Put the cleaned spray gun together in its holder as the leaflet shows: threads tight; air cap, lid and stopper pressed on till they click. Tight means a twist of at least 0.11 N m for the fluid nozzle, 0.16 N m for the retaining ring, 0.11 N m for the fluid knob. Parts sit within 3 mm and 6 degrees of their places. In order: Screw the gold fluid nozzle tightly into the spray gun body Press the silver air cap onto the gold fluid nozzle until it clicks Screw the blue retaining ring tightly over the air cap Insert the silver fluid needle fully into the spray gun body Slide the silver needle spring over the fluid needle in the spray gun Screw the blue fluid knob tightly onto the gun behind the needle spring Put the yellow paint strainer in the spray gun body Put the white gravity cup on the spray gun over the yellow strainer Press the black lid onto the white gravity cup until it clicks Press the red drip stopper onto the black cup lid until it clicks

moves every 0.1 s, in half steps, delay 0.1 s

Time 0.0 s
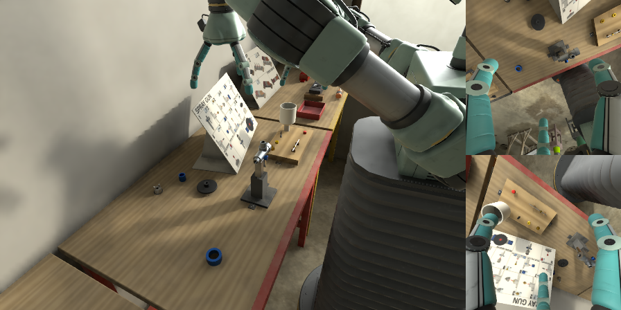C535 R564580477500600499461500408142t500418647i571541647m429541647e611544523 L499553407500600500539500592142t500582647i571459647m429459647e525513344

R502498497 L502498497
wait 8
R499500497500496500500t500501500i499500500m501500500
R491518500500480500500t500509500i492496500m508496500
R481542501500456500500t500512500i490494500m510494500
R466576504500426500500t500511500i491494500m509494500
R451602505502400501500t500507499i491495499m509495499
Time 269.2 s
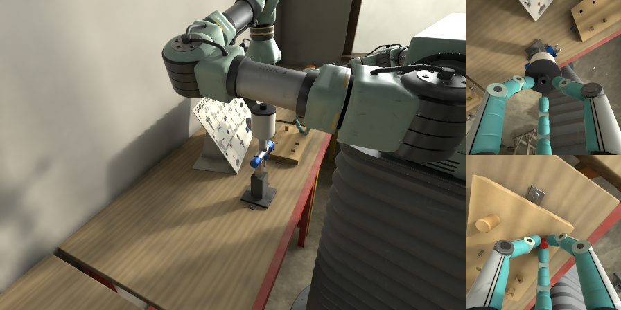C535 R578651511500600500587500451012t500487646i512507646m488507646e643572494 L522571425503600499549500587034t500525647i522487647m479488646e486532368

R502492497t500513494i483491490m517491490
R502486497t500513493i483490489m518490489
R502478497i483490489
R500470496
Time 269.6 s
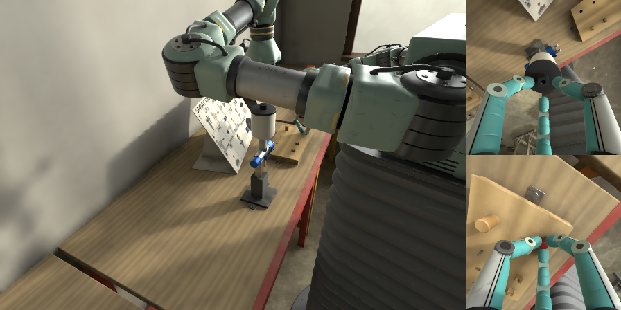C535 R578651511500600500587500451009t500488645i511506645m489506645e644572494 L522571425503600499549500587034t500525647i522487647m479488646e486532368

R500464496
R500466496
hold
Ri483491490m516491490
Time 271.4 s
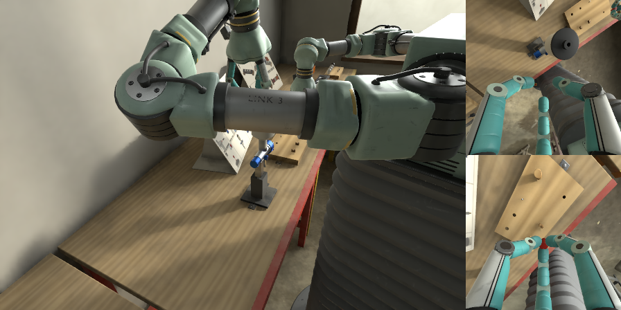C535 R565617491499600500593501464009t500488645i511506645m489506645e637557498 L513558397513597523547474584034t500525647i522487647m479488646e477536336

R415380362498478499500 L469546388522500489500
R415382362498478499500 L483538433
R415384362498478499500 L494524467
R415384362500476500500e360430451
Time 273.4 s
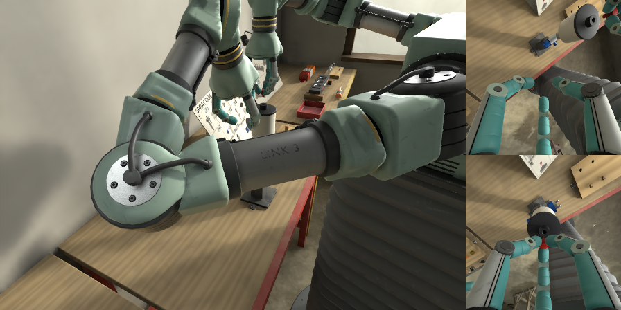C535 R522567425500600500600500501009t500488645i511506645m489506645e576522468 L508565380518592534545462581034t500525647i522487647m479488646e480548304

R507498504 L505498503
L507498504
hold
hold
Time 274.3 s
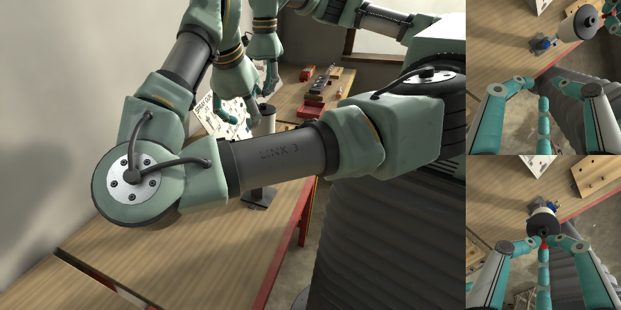C535 R522568425500600500600500501009t500488645i511506645m489506645e577523468 L508565380518592534545462581034t500525647i522487647m479488646e480548305

R504526500
R504524500
R504522500
R504520500500500500500
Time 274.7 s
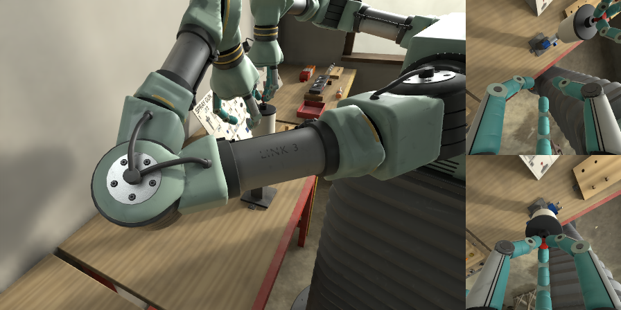C535 R522572425498600501600502501009t500488645i511506645m489506645e577526469 L508565381518592534545462581034t500525647i522487647m479488646e480548305

hold
hold
hold
hold
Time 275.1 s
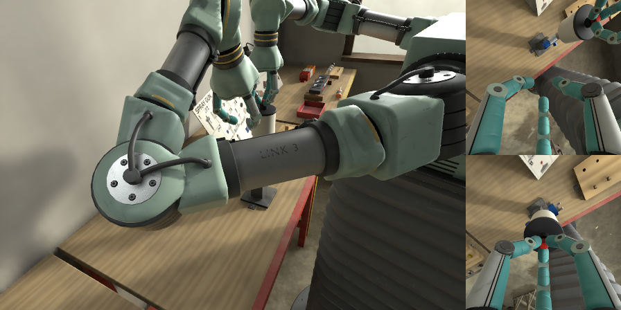C535 R522575425498600501600502501009t500488645i511506645m489506645e577528470 L508565380518592534545462581034t500525647i522487647m479488646e480548305

hold
R503502499
R503506499
R503508499
R503510499e495514497
Re497518501
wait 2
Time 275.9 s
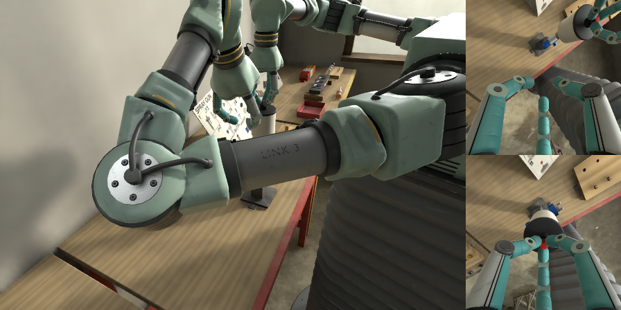C535 R522575425497600501600503501009t500488645i511506645m489506645e576529470 L509565380518592534545462581034t500525647i522487647m479488646e480549305

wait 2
L503498499
R504508500t500510495i487493492m513494493
R504504500t500503499i495497498m504498498
R504500500t500499500i501500500m499500500
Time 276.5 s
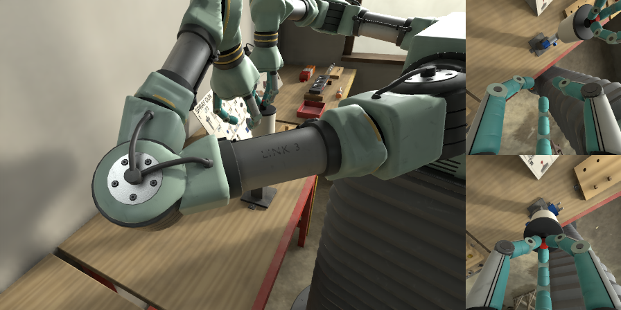C535 R522575425498600500600502501009t500488645i511506645m489506645e576529470 L508565380518592534545462581034t500525647i522487647m479488646e480548305

R504498500t500498500i502501500m498501500
R504496500t500497499i503502500m497502500
Rt500497500i503502500m497502500
R505490498
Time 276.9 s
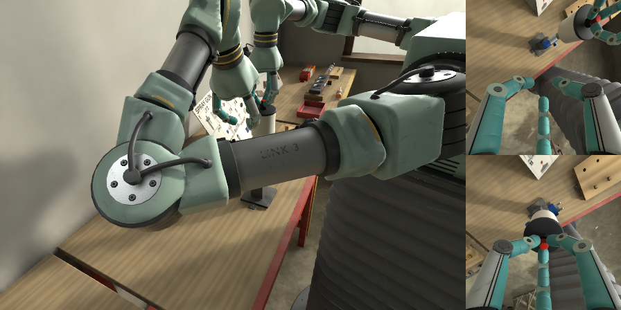C535 R522575425498600501600502501014t500485645i513507645m487507645e576529470 L508565380518592534545462581034t500525647i522487647m479488646e480548305

R505482498t500498500
R505470498t500497501i501501501m499501501
R504460500t500497501i502501501m498501501
R503454499i502501501m498501501
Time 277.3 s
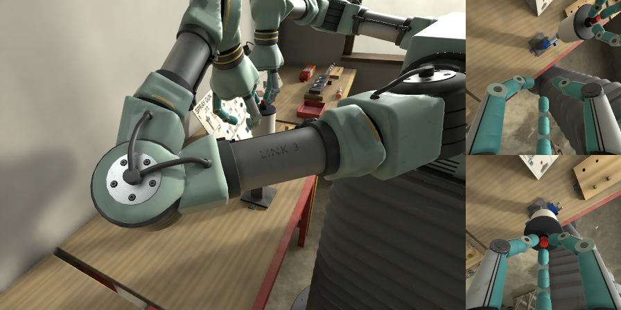C535 R523573425498600501600502501020t500482646i516509645m485509645e576528469 L508565380518592534545462581034t500525647i522487647m479488646e480548305

R503464499
Rt500499500
R504488500
hold
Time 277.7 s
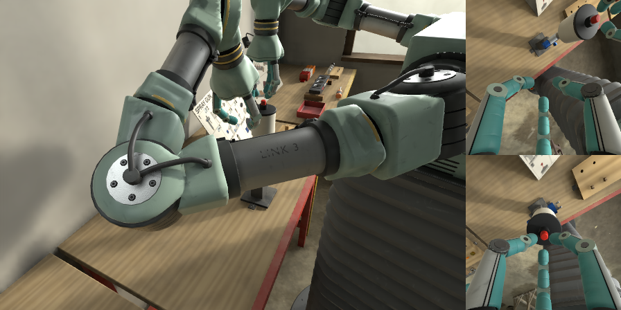C535 R522568425498600501600502501023t500480646i517510646m483510646e577524469 L508565380518592534545462581034t500525647i522487647m479488646e480548305

hold
hold
R532496516498500503500
R563496535495500509500
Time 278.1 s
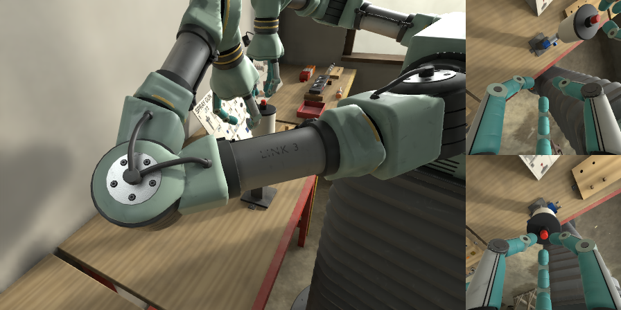C535 R522568425498600501600502501024t500480646i517510646m483510646e577523469 L508565380518592534545462581034t500525647i522487647m479488646e480548305

R607494563489500515500
R641492584486500520500e642548615
R665490598484500521500e676558620
R676490604485498523500
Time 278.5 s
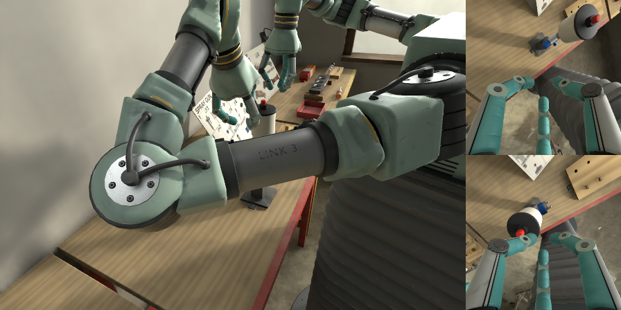C535 R536567434490599496600510501024t500480646i517510646m483510646e588527480 L508565380518592534545462581034t500525647i522487647m479488646e480548305

R677490605485498523500
R678490603485498523500
R677490602483500522500
R673492600484500521500
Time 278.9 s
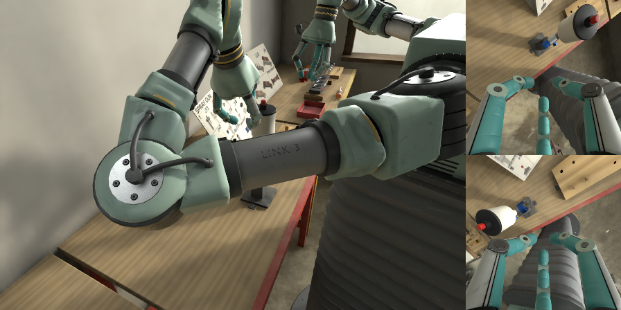C535 R561565450478597487598522500024t500480646i517510646m483510646e620536496 L508565381518592534545462581034t500525647i522487647m479488646e480549305

R652492588486500520500
R625494571489500515500
R582494546494500510500
R545496523
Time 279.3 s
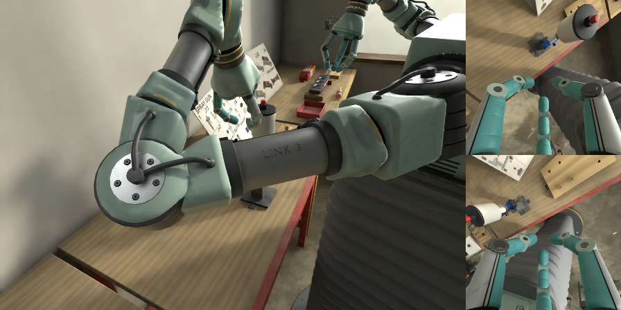C535 R583565463468593480595532498024t500480646i517510646m483510646e656542498 L509565381518592534545462581034t500525647i522487647m479488646e480549305

hold
hold
hold
hold
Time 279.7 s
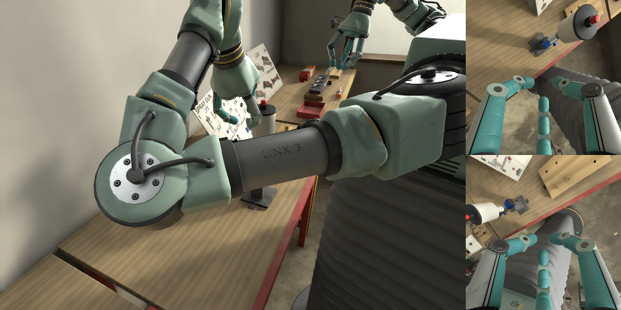C535 R586564465467592480594533498024t500480646i517510646m483510646e665542496 L508565381518592534545462581034t500525647i522487647m479488646e480549305

hold
hold
hold
R502498497
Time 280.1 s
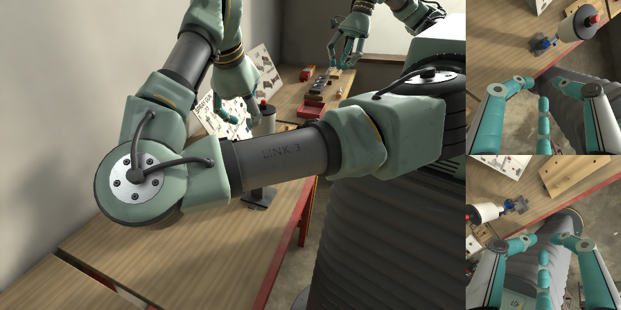C535 R587564465467592480594533498024t500480646i517510646m483510646e665542496 L509565381518592534545462581034t500525647i522487647m479488646e480549305

hold
hold
hold
hold
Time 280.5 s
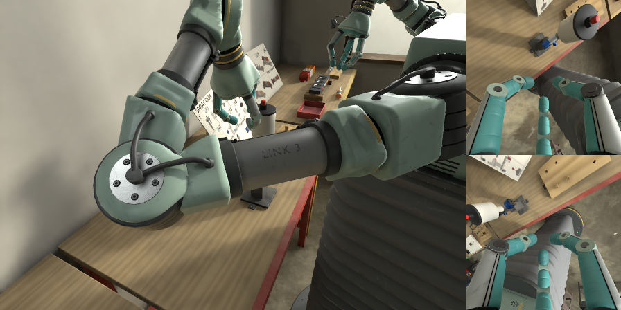C535 R587564465467592480594533498024t500480646i517510646m483510646e665542496 L508565381518592534545462581034t500525647i522487647m479488646e480549305

hold
hold
hold
hold
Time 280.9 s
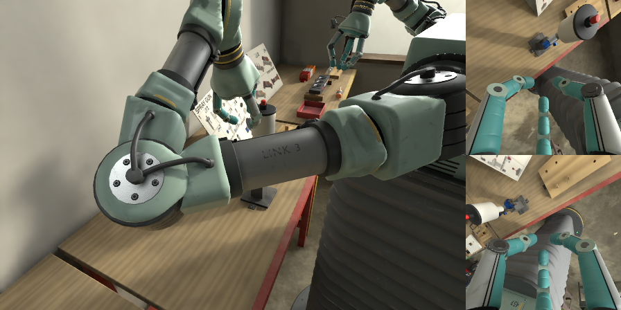C535 R587564465467592480594533498024t500480646i517510646m483510646e665542496 L509565381518592534545462581034t500525647i522487647m479488646e480549305

done
